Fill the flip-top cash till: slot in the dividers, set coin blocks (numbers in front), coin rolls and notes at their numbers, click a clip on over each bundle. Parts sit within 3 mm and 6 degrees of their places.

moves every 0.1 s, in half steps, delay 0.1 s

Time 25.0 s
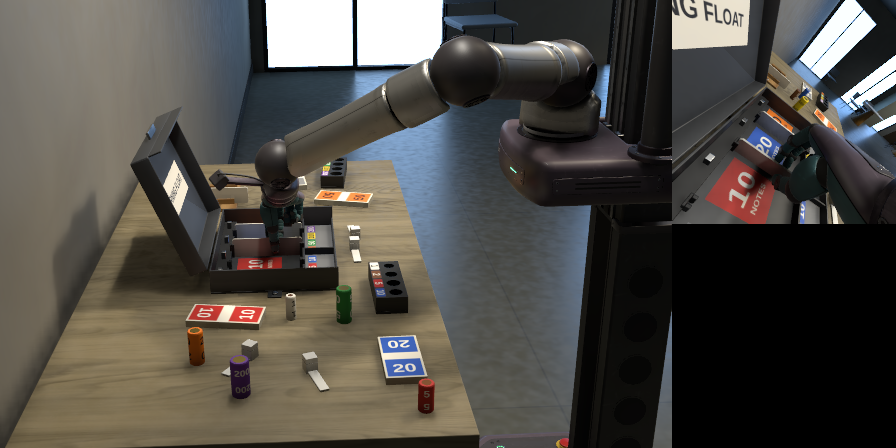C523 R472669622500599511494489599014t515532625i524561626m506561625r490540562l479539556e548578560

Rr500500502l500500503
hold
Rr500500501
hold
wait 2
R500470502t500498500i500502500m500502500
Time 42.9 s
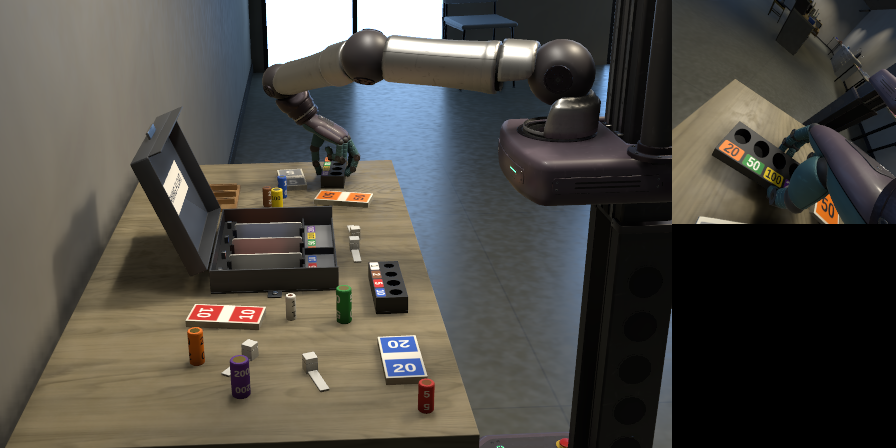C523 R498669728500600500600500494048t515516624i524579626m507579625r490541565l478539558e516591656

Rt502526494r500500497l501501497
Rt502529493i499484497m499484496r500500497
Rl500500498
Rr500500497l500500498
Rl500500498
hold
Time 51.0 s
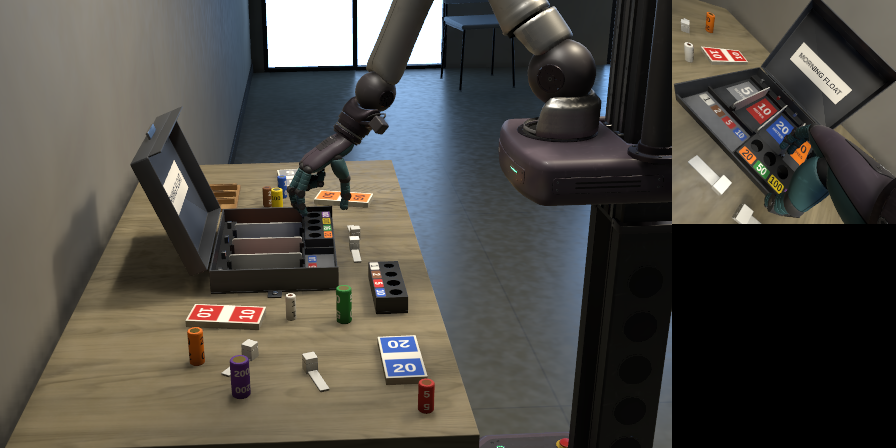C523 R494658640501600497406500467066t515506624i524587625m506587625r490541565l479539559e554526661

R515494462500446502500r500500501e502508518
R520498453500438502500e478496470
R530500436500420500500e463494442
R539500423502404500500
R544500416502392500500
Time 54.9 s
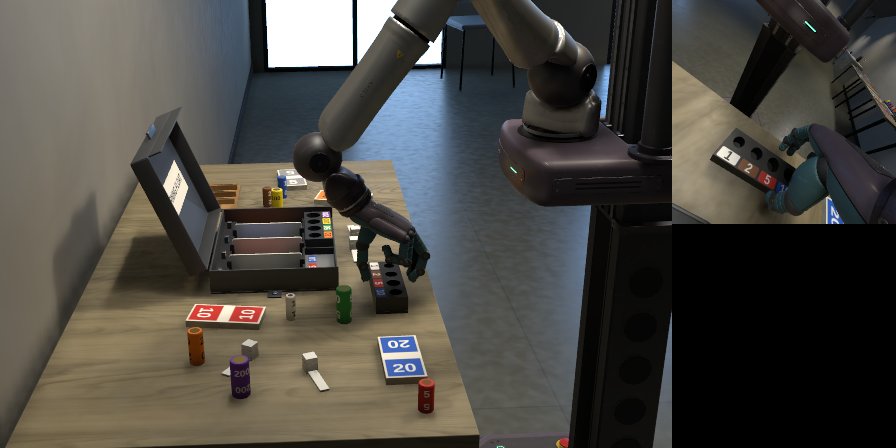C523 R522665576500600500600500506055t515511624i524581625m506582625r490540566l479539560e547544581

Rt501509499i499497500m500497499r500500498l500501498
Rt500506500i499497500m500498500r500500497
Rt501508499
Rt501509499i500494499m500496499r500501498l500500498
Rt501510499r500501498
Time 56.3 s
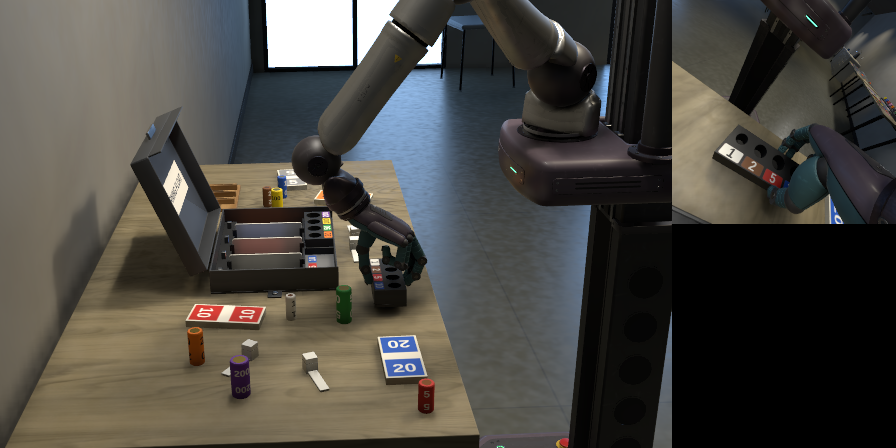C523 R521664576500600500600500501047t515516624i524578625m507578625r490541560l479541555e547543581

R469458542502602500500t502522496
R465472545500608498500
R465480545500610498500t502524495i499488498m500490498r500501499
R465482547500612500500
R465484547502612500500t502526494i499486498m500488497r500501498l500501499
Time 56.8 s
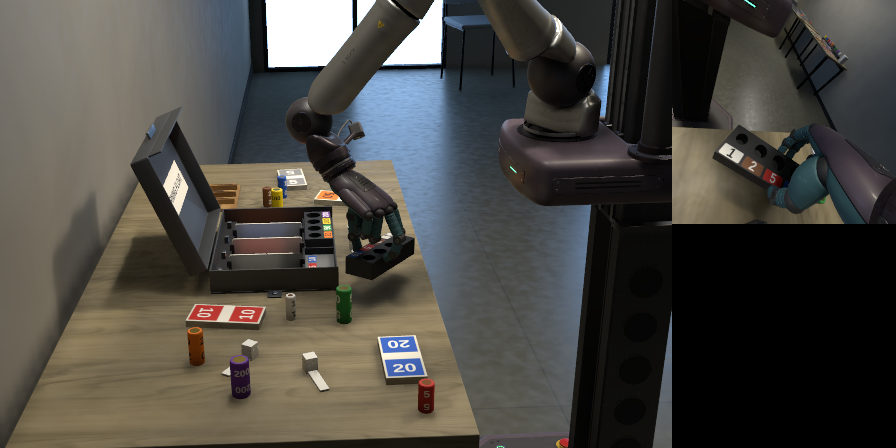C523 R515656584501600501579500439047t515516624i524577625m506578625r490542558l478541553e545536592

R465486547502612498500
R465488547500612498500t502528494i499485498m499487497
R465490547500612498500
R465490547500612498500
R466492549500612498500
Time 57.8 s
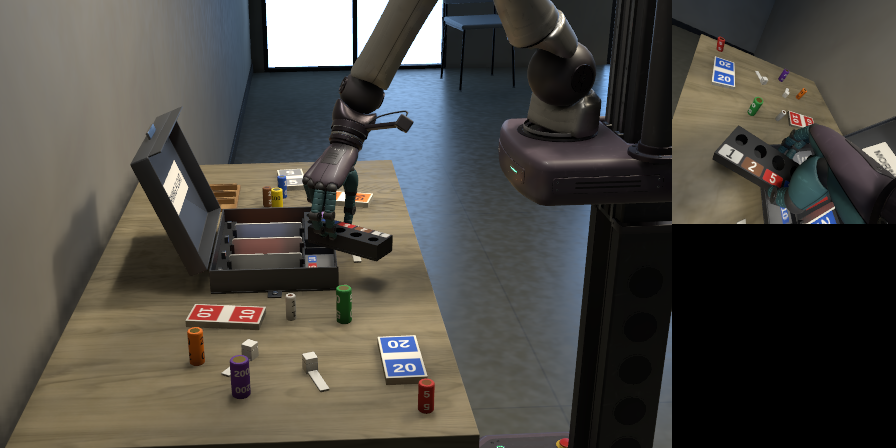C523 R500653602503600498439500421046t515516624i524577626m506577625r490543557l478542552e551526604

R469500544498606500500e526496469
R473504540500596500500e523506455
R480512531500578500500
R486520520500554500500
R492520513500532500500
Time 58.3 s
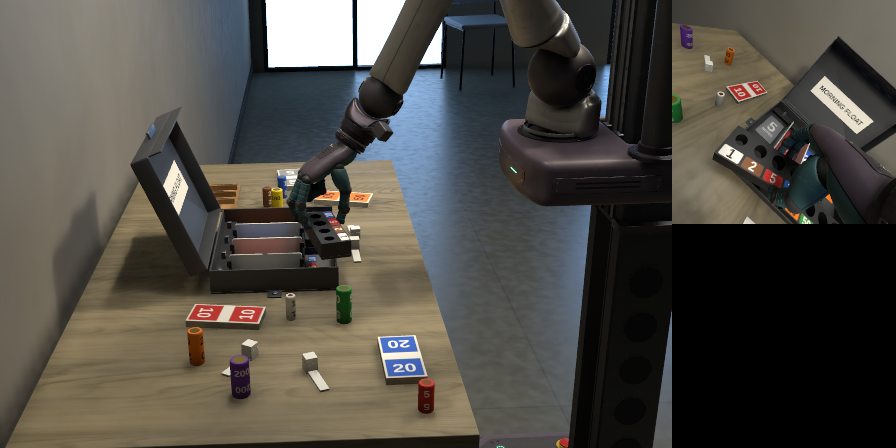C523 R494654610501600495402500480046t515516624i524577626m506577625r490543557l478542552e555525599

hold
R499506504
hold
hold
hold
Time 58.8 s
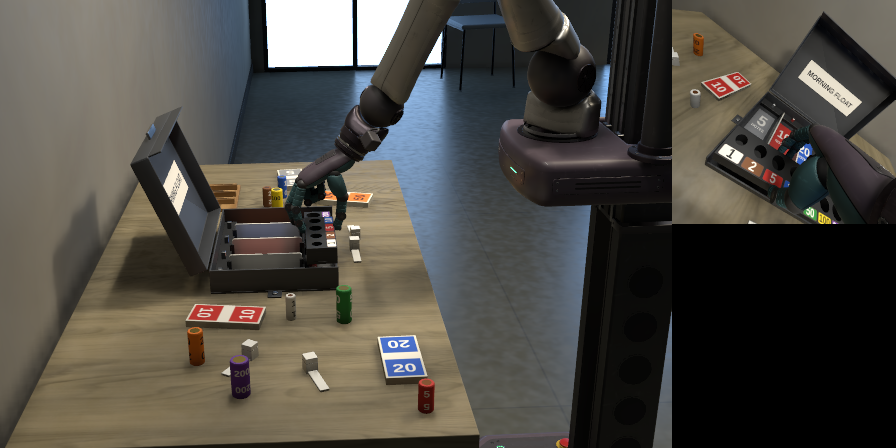C523 R493656612501600495400500494046t515516624i524577626m506577625r490543557l478542552e554528594

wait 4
R502500500498502502500
R504504500497504504500
R504514500
R504524500496502502500
R502526500
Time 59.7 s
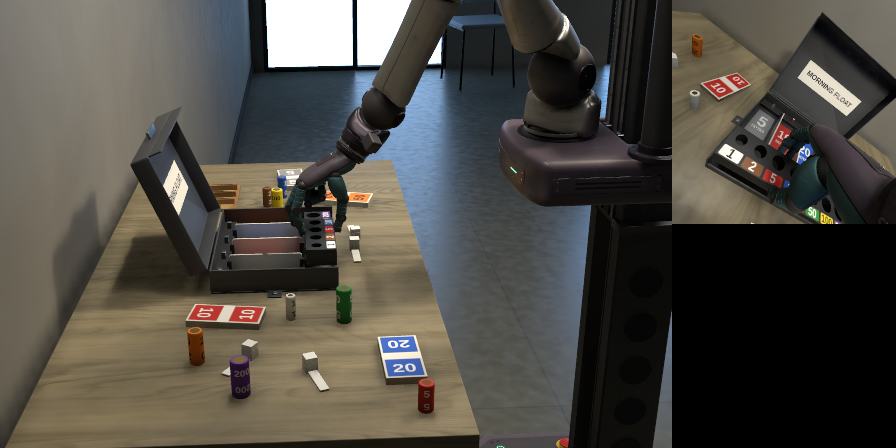C523 R493658611499600494400498496046t515516624i524577626m506577625r490543557l478542552e553530592

R502524500498500502500
R504518498499500508500
R504514498498500516500
R508512499499500524500
R512510503498500531500
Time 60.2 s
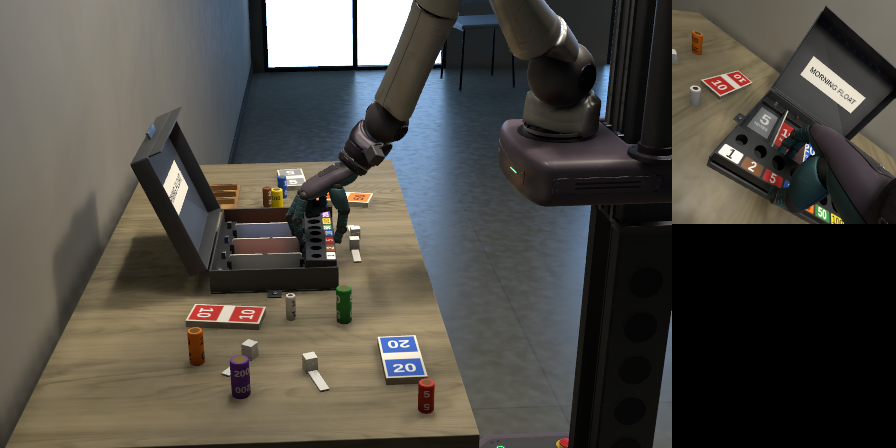C523 R493662610495600493400495496046t514516624i524577626m506577625r490543557l478542552e550535587

R512506503
R510504503499500510500
R502506502501500490500e499496504
R494512503501500476500
R488518503501500472500t504528493i498485496m500488497r500500499l500500499
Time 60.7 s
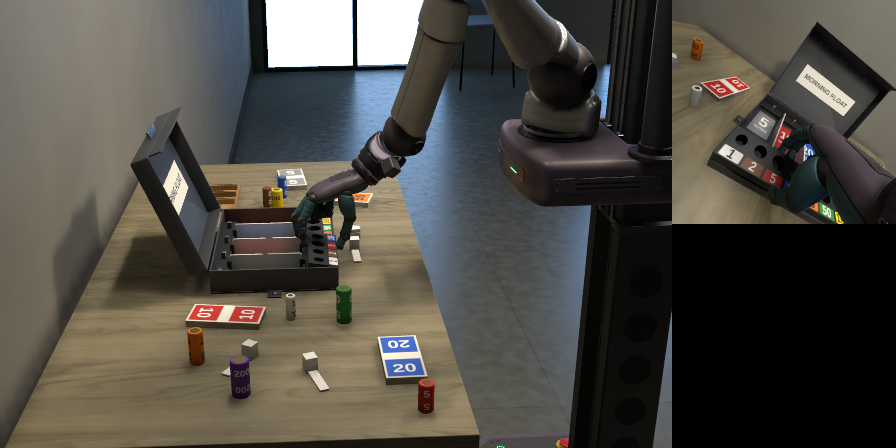C523 R494664610484598492401484496046t514516624i524577626m506577625r490543557l478542552e549542579

R490520503501500478500
R492516503502500486500
hold
hold
hold
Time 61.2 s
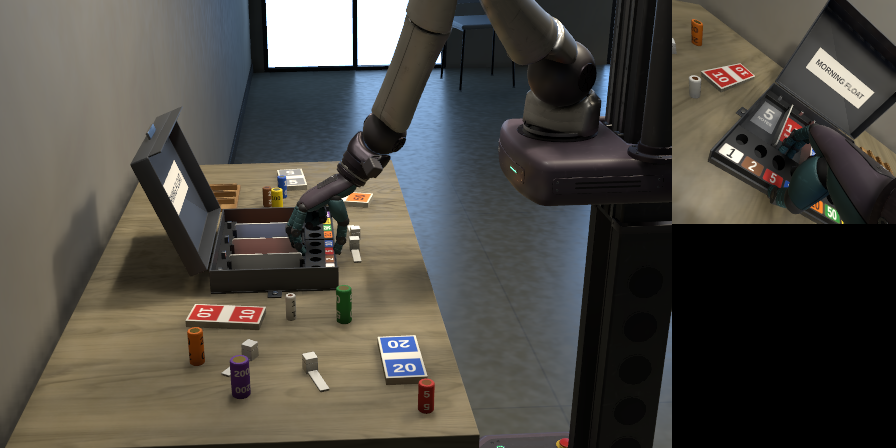C523 R492667611498600493400498496046t515516624i523577625m506577625r490543556l478542551e547540585

hold
Rt502521496i499489498m500491498
R502498502t500507499i500496499m500497499
Rt500499500i500501500m500501500
Rt500497500i500503500m500503500
Rt500496500i500505500m500505500
Rt500494500i500506500m500506500r500500503l501499504
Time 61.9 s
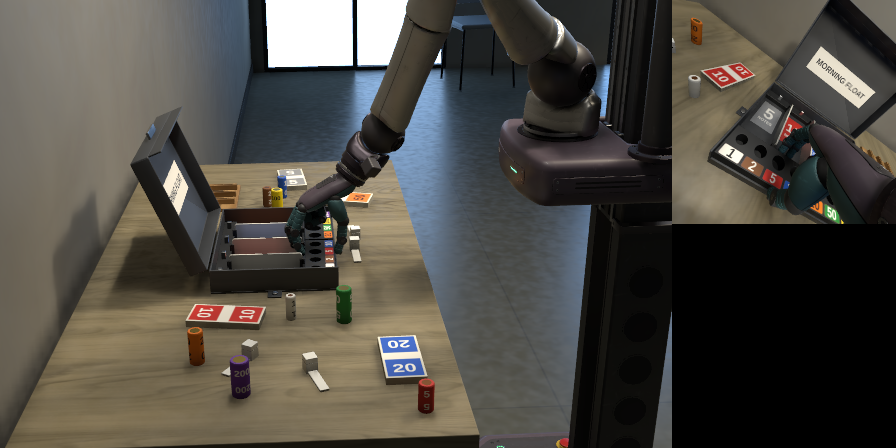C523 R492667611499600493400499496051t515514624i523579625m506579625r490543556l478542551e547539586

Rt500496500i500503500m500503500r500499504l501499503
Rt500499500r500498507l501498506
R502484502l500500503
R500458498r500500503l500500503
R495438474t500513500i500488500m500489500r500499504l501499503
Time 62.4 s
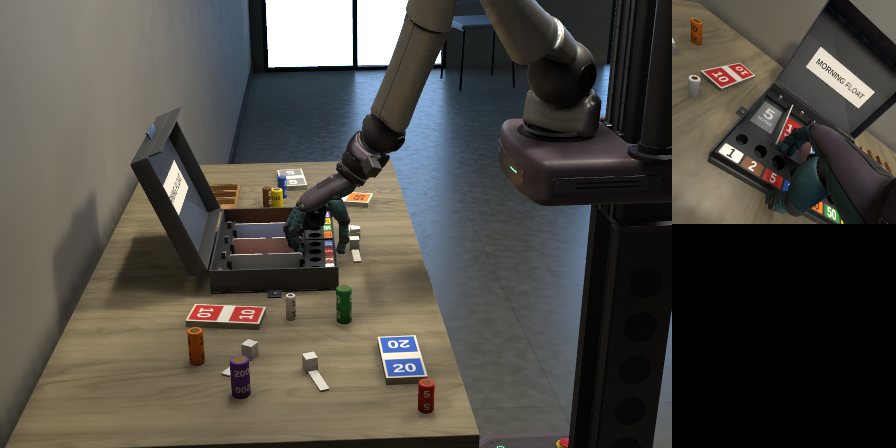C523 R492667611499600493400498496059t515509624i523584625m506584625r490541563l478540556e547539586

R486430433502500500500m500488500
R478442390504500500500t500512500i500488500m500488500
R472462358506500499500t500503500i500499500m500499500r500501500
R469480343506500499500t501511498i500495499m500495499r500501498l500501498
R468492337506498499500t500501500i500499500m500499500r500500499l500501500
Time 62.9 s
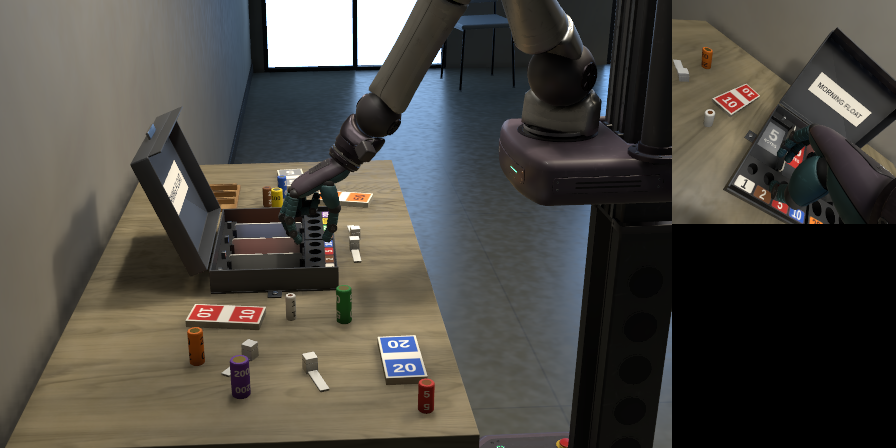C523 R489656596499600495400499496034t515522624i523571625m506571625r490540566l479539559e559529587

R471498342506498499500t501510498i500494499m500493499r500500499l500500499
R474504358506498499500t500497501i500500501m500500501r500500501l500500501
R482512387t500507499i500498500m500497500r500500499
R487522427502500500500t499495501i500502501m500502501r500500501
R493522461
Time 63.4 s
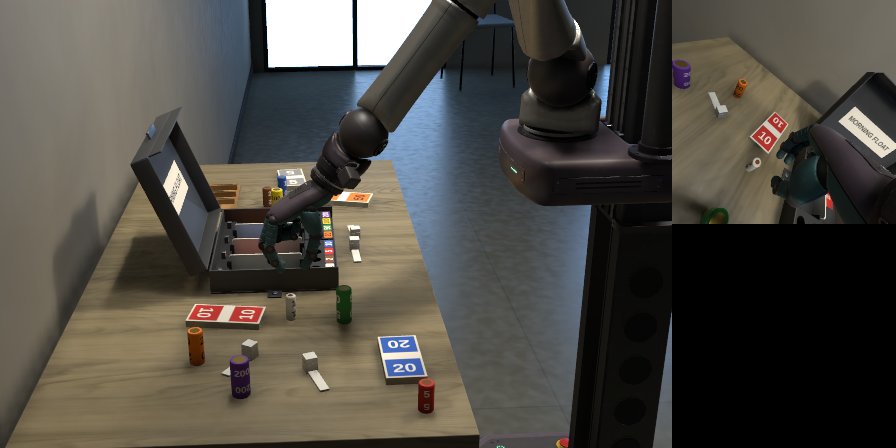C523 R483656566500600500400500495025t515528624i524568625m506568625r490541565l478539559e564535575

Rt500494501
Rm500501500
hold
hold
hold
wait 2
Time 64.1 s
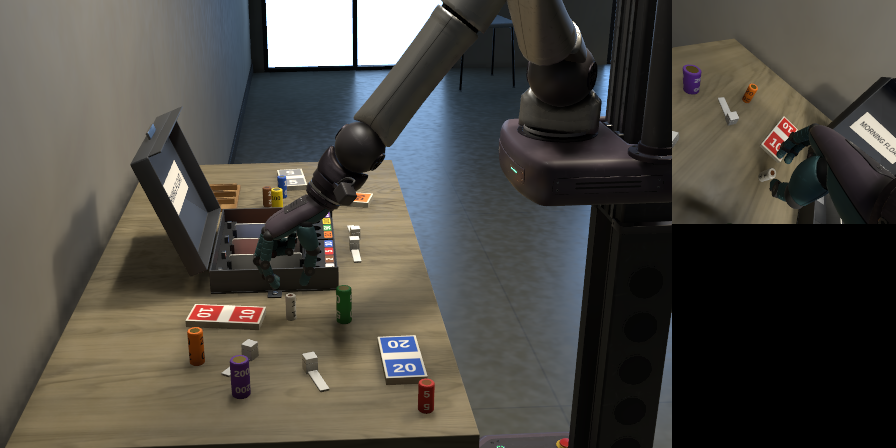C523 R482659561500600500400500495030t515524624i523569626m506569625r490540566l478539559e564538572

R504516501
R506530501t500506500i500494500m500495500
R506542501
R504540501i500494500m500495500
R502528502t500505500i500494500m500495500
Rt500504500i500494500m500495500
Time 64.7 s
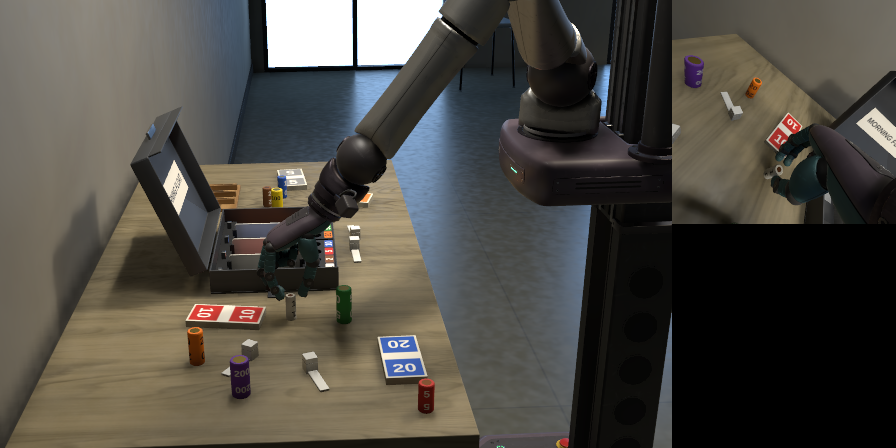C523 R482665561500600500400500495020t515530624i524563626m506564625r490540566l478539559e563543568

Rt500504500i500494500m500495500
Rt500505500i500496500m500495500
Rt500502499i500498499m500499499
Rt501508497i499496498m500497498r500500499l501500499
Rt501513495i499494497m500495497r500500497l501500497
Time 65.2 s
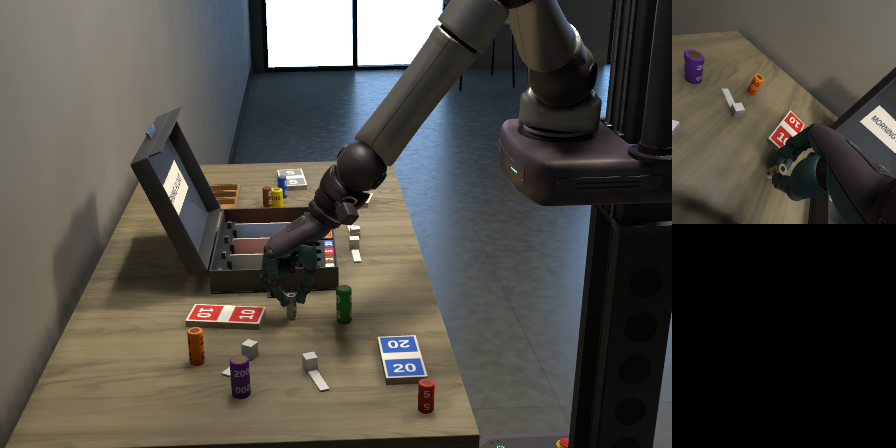C523 R482667561500600500400500495011t515533625i524557626m506559625r490540566l478539559e563544567

Rt501514495m500494497
Rt500508498i499496499m500496499r500500497
Rm500496498r500500497l500500498
R502482504l501500498
R503456506t501508498r500500497l500501498
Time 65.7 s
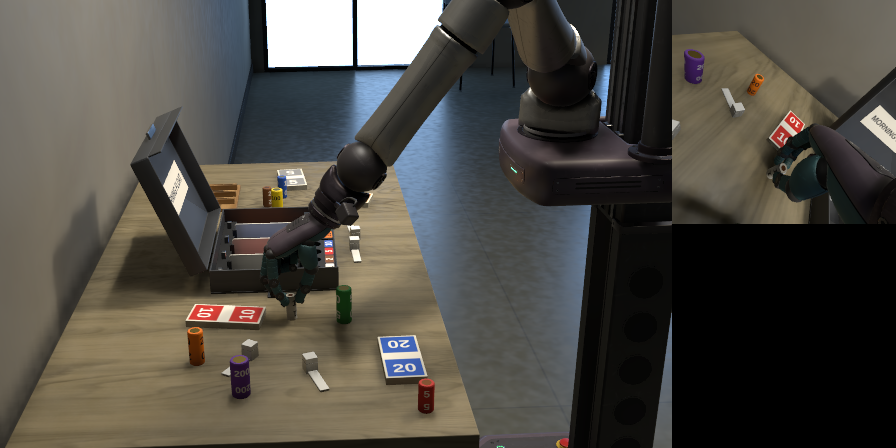C523 R482667561500600500400500495009t515534624i524557625m507559625r490540561l479540555e563544567

R507428521r500500497l500501498
R516404550
R527410591t501510497i499495498m499495498r500501497l500501498
R538434626500500502500t501511496i499494498m499494498l500501498
R543472640t501513496e514458549
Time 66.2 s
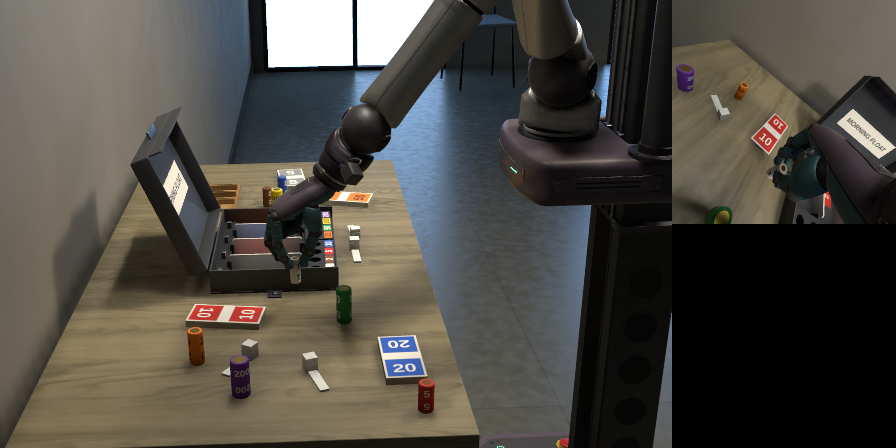C523 R485652570499600500400499495008t515535624i524557625m506559625r490541557l478541552e566532577

R542504632500500502500r500501499e500486520
R535526601i498493498m500493497e487510496
R522538564r499502499e477526481
R512536533e481530476
Rt501510497i499494498e488520483
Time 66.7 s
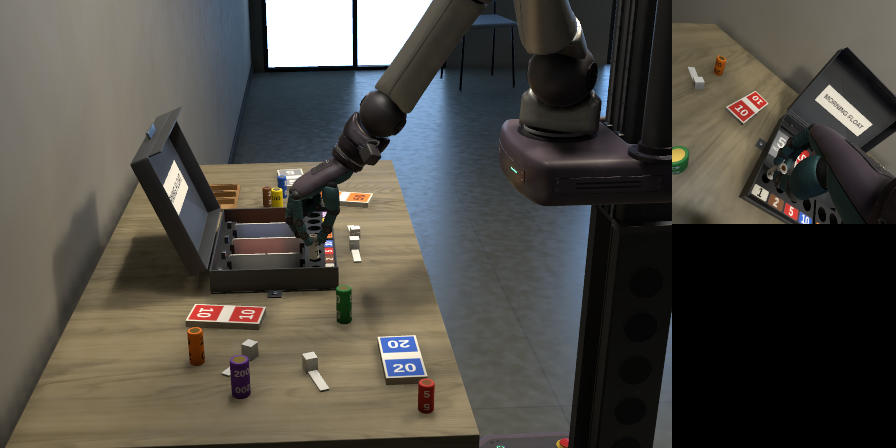C523 R491654591498600500400498495008t515535624i523556626m506559625r490542556l478542551e566529581

Rt501508498i499495498m500495498
hold
Rt501509497
Ri499496499
hold
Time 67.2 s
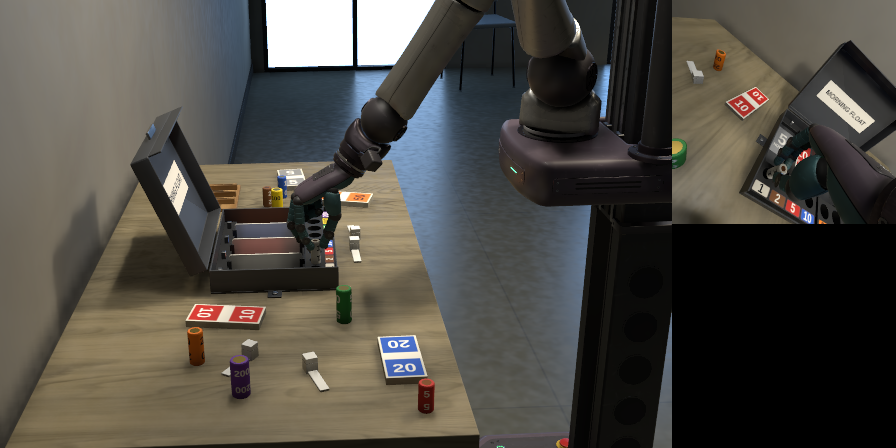C523 R492656592498600500400498495008t515534624i523556625m506559625r490543556l478542551e564531579

hold
hold
hold
R500502500500502502500
R500506498
R500510498
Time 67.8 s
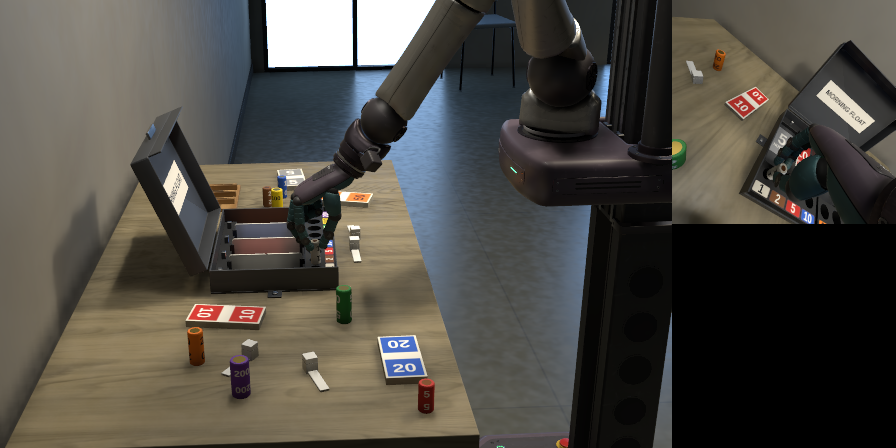C523 R491657592498600500400498496008t515535624i523556626m506559625r490543556l478542551e565532579

R502512498498502500500
R502514502
R502514502
hold
hold
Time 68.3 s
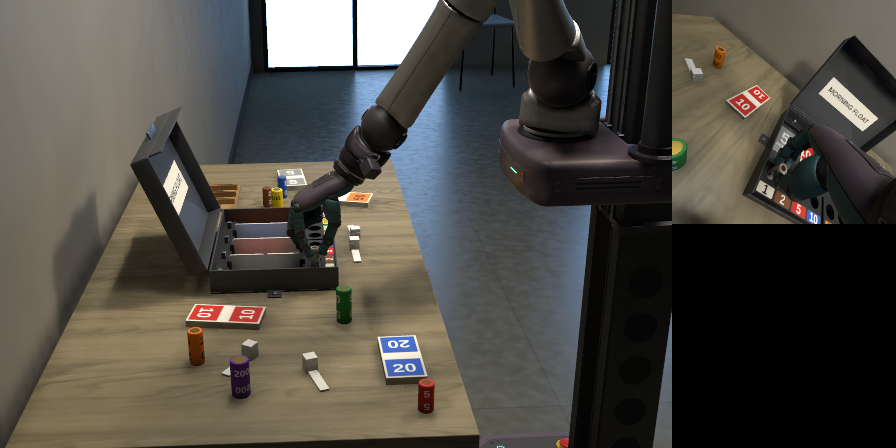C523 R491660591498600500400498497008t515535624i523556626m506559625r490543556l478542551e564534576

hold
hold
R502510502
R502520502
R502526502
R502522502
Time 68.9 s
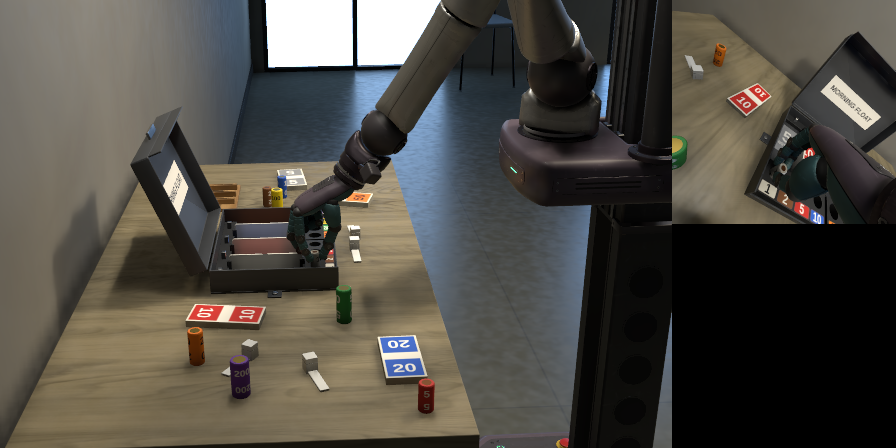C523 R491662591498600499400498497008t515535624i523556626m506559625r490543556l478542551e563536575

R502514502
R500506502
hold
hold
hold
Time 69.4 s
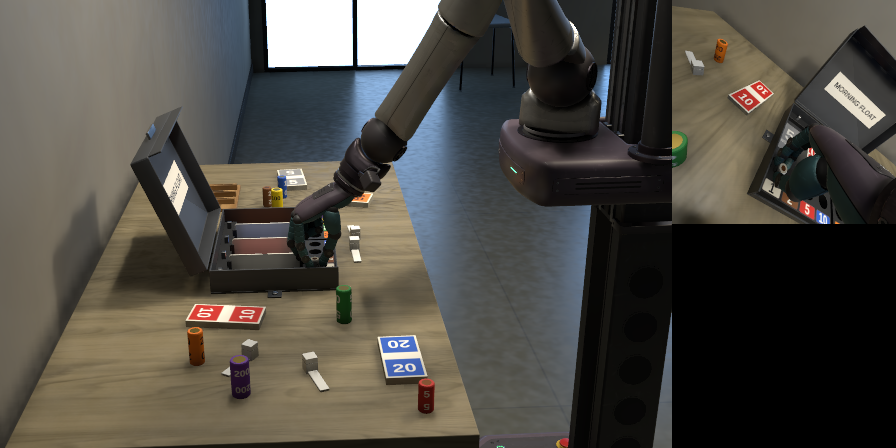C523 R491664591498600499400498497008t515535624i523556626m506559625r490543556l478542551e561539572

R502498502t501507498i500496498m500496498
R502496502t500502499i500499499m500499499
Rt500499500i500501500m500501500
Rt500497500i500504500m500503500
Rt500495500i500505500m500505500
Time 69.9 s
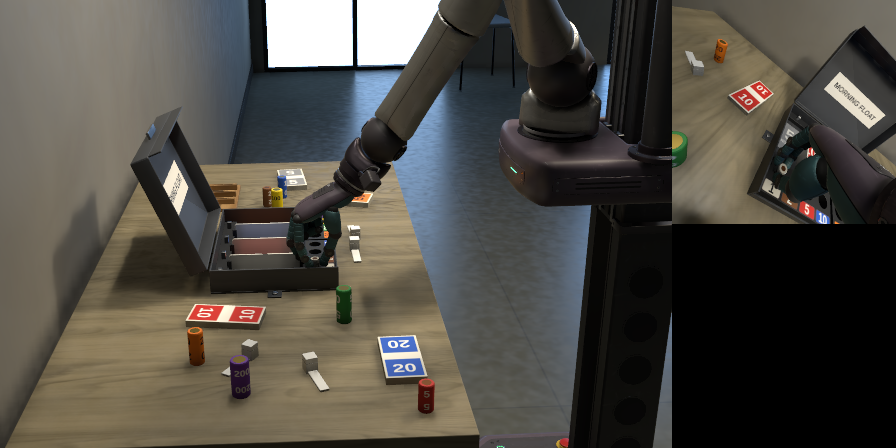C523 R491664591498600500400498497011t515533624i524557626m506560625r490543556l478542551e561539573

Rt500494500i499509500m500506500r500498504l500499502
Rt500497500i500506500m500503500r500499504l501498505
Ri500503500r500498507l500499504
R502484502t500492500i500509500m500508500
R502460502i500508500r500500503l501499503
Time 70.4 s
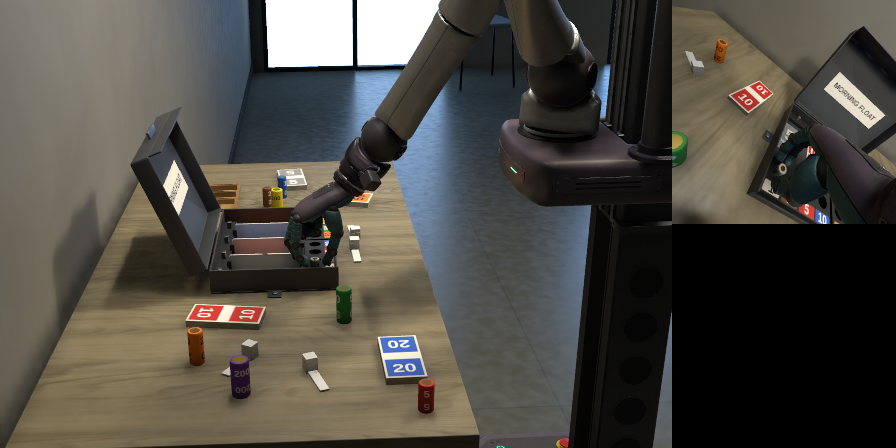C523 R491664591498600500400498497023t515528624i524565625m506566625r490541562l478540555e561539573

R510438481r500500502
R524430447r500500502l501499503
R539442405502498498500r500500502
R551464375
R554486364r500500501l500500501
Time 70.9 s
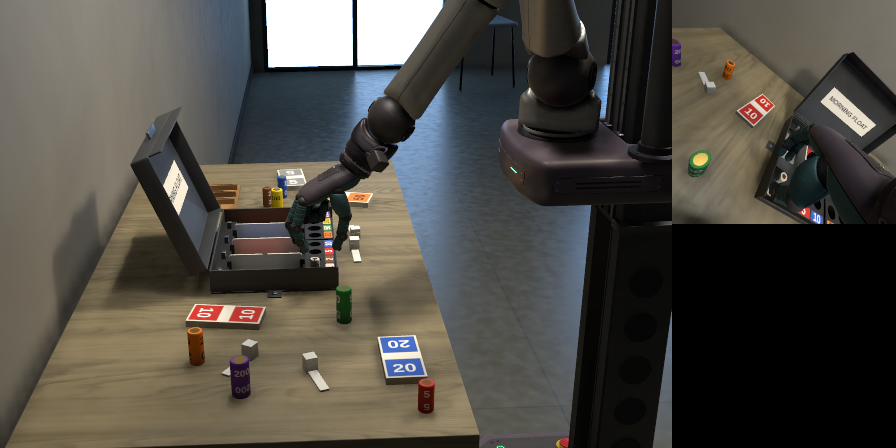C523 R495653582498600500400498496038t515520624i524573625m506574625r490541565l479539559e570530577

R553500373500498498500
R542512400
R528520436
R516522468
R506516487
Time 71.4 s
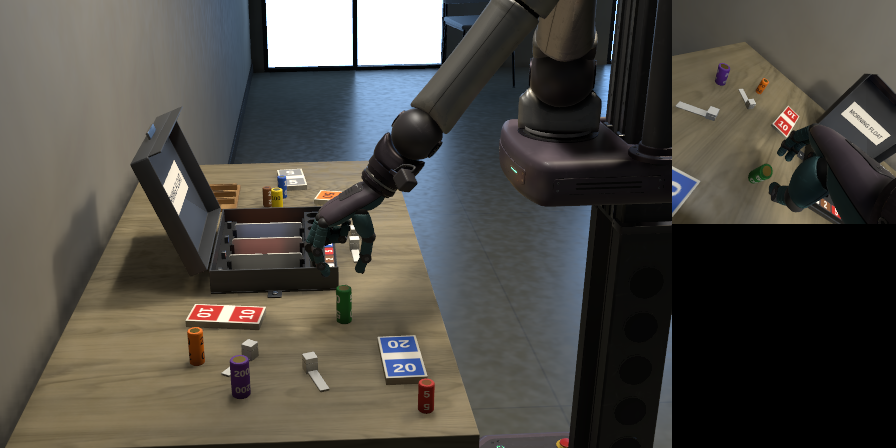C523 R503655560499600500400499495039t515520624i524573625m506574625r490541566l478539560e585533569

R503508496
hold
hold
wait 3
R502514502500500498500
R502530500t500505500i500494500m500494500
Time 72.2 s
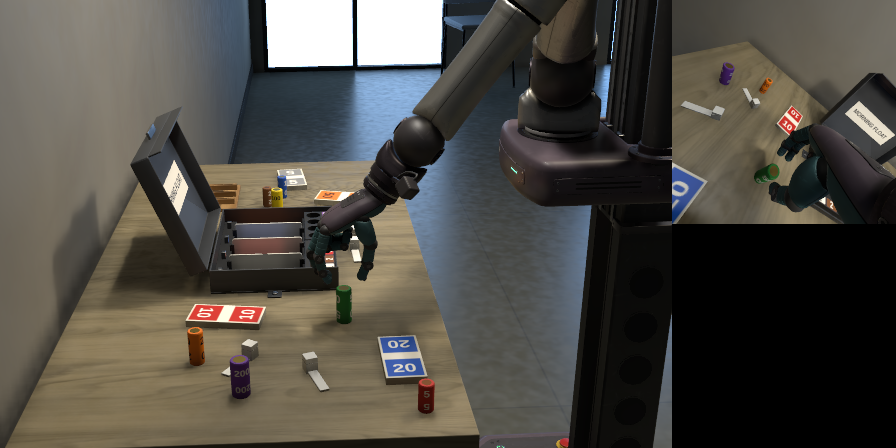C523 R504656559499600500400499495039t515520624i524573625m506574625r490541566l478539560e585535567

R502540500t500511500i500488500m500488500
R500540500t500511500i500488500m500488500
R500528502t500510500i500494500m500495500
Rt500498500
Rt501503499i499498499m500497499r500500499l501500499
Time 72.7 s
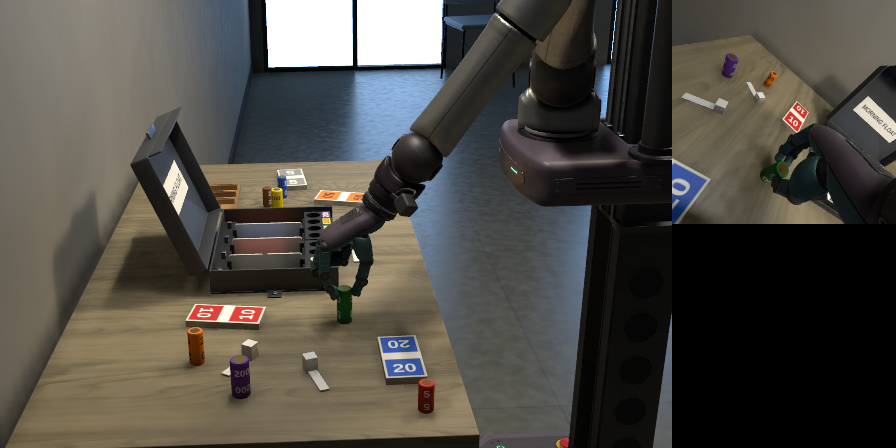C523 R503663559500600500400500495019t515529625i524563626m506563626r490541566l478539560e583540563

Rt501509497i499495498m500494498r500500497l501500497
Rt501512497i499495498
Rt501509498i500496499m500497499r500500497l501500497
Rt500510497i500495499m500496498r500500497l501501497
hold
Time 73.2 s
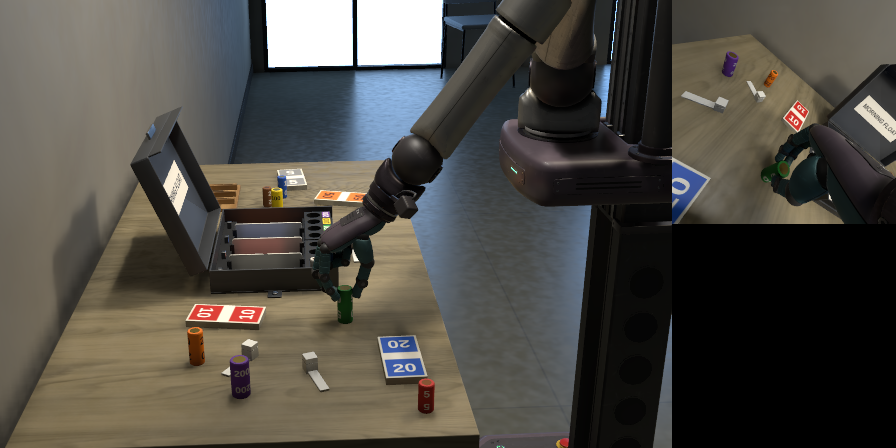C523 R504664559500600500400500495018t515529624i524562625m506562625r490540563l479539556e582540562

Rm500495498r500500497l500500498
Rr500500497l500500498
R502484504
R501456506t501510498r500501497l500501498
R495428529
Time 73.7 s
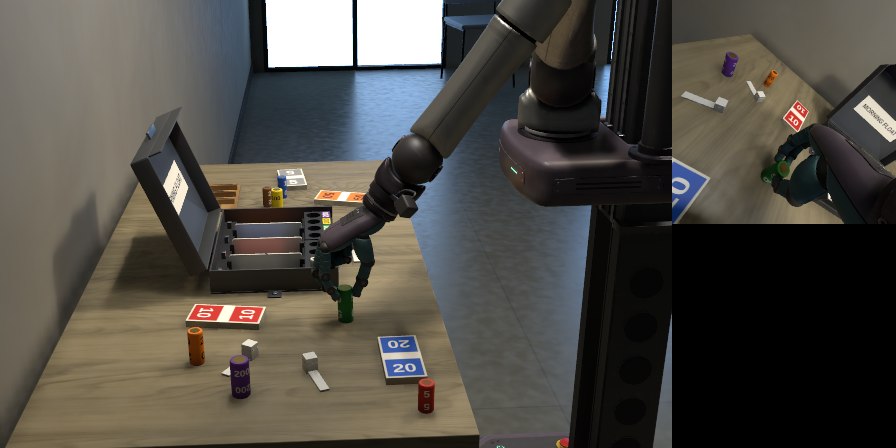C523 R504663559500600500400500495017t515529624i524561625m507562625r490540559l479540553e583540562

R490410568t501512497i498494498m499494498l500501499
R483416611t502513496r500501499l500501499
R477438644m499493497
R474464662500500502500i499493498m500493497r500501499e445450591
R471480671r499501499l500501500e434466587
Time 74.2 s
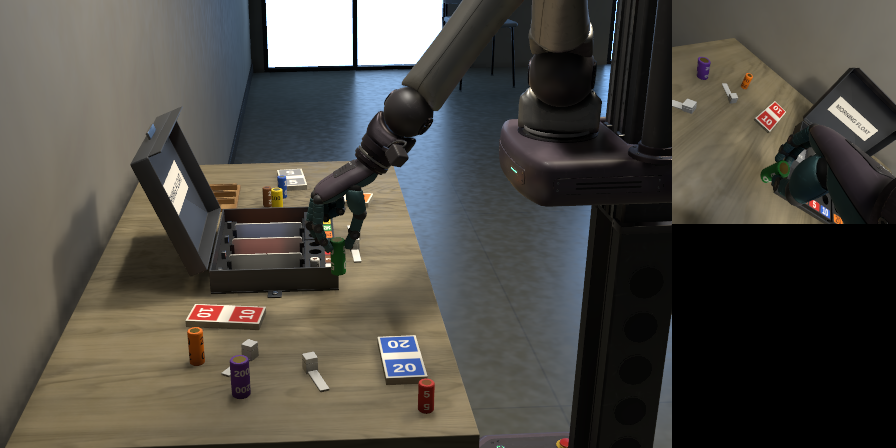C523 R500648576500600500400500495017t515530624i524561625m506562625r490542557l478541551e580526578

R471488673t501513496e428476587
R473492675e425480596
R473496677500500502500e426486600
R473498677e426494602
R474504666e429506591
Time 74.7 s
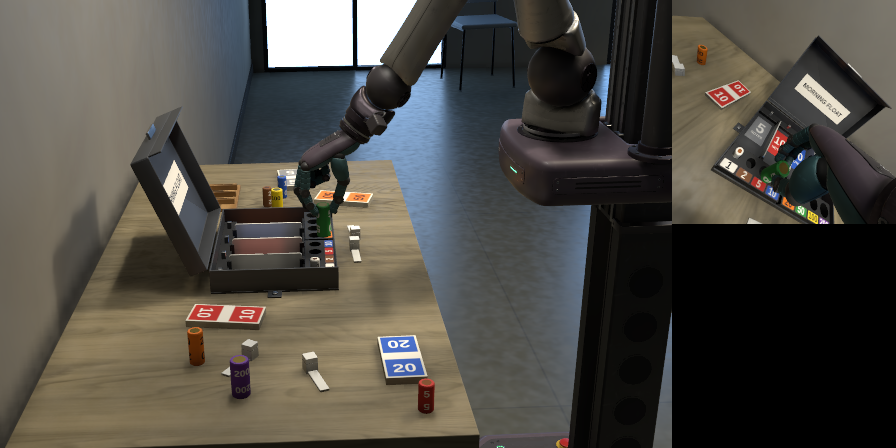C523 R494647611499600500400499495017t515530624i524561625m506562625r489543556l478542551e566520596

R476516650500500502500e424520572
R484528617e429532545
R491536576e436540520
R497532541
R500520518
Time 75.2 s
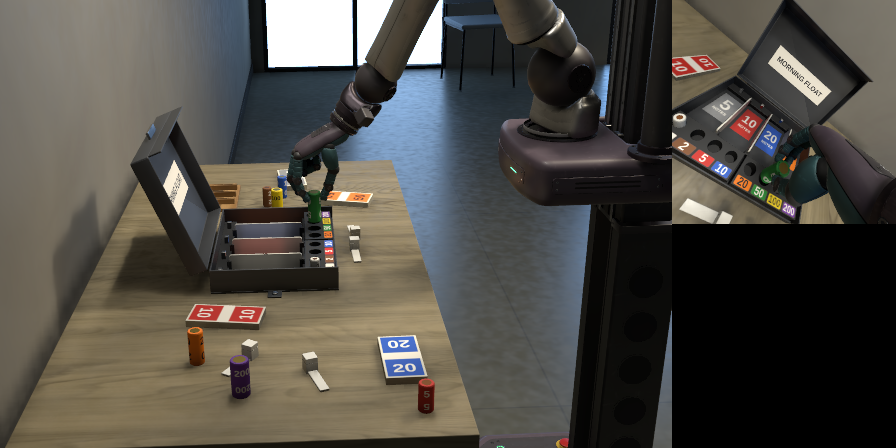C523 R490651636498600500400498495017t515530624i524561625m506562625r489543556l478542551e551524610

hold
hold
hold
Rt500513497r500501500
hold
hold
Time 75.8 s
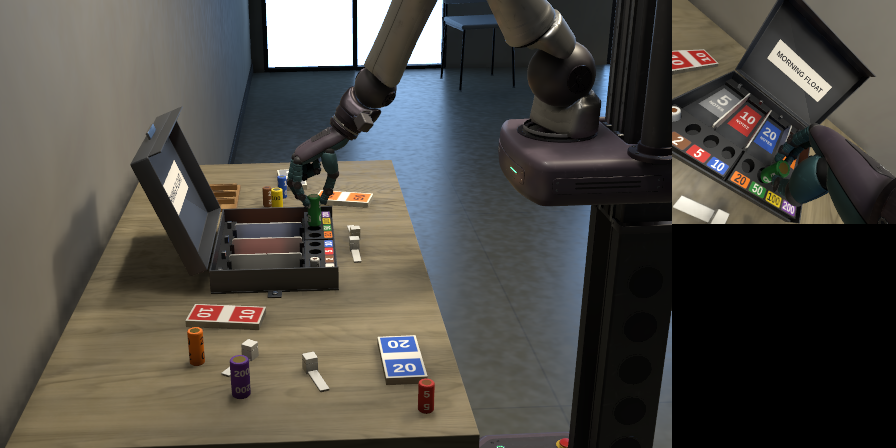C523 R490653637498600500400498495017t515530624i524561625m506562625r489543556l478542551e548526609

hold
hold
R500500498498498500500
R500504496
R500508496
R502512498
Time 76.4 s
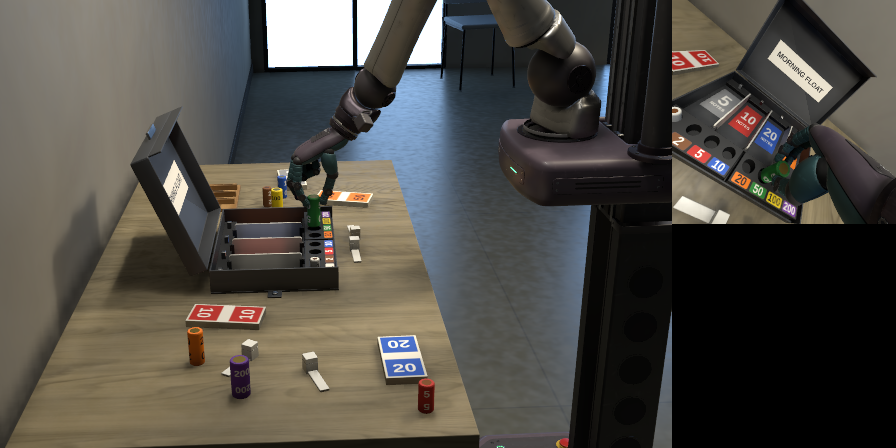C523 R489654637498600500400498494017t515530624i524561625m506562625r490543556l478542551e547527609

R502512500
R502512502
R502508502
hold
hold
